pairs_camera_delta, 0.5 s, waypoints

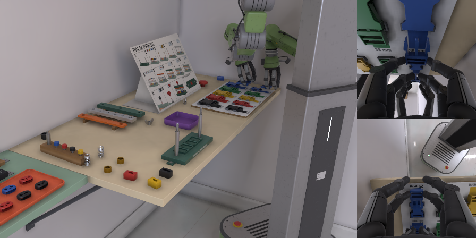R 464 -164 2106, 10 95 30, -47 31 -83, 25, tips 18 -21 147, 18 21 147, -18 20 146, -18 -20 146. L 359 -193 2154, 36 92 15, 46 -31 83, 39, tips 18 27 147, 18 -28 147, -18 -10 143, -18 10 142. Base. Camera 657, 4 -93 -37

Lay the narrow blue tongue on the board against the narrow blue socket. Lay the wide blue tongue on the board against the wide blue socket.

R: position x=-1 y=+11 z=+5 rotation rx=-0.1 ry=-0.5 rz=-0.2 grip=+1 index index_x=+0 index_y=+0 index_z=+0 middle middle_x=+0 middle_y=-31 middle_z=-15 ring ring_x=+0 ring_y=+31 ring_z=-16 | L: position x=+0 y=+12 z=+5 rotation rx=+0.0 ry=-0.1 rz=+0.0 grip=-15 thumb thumb_x=+0 thumb_y=-12 thumb_z=-4 index index_x=+0 index_y=+18 index_z=-5 middle middle_x=+0 middle_y=+0 middle_z=+0 ring ring_x=+0 ring_y=-1 ring_z=+0 | base forward=+0 left=+0 turn_left=+0.0
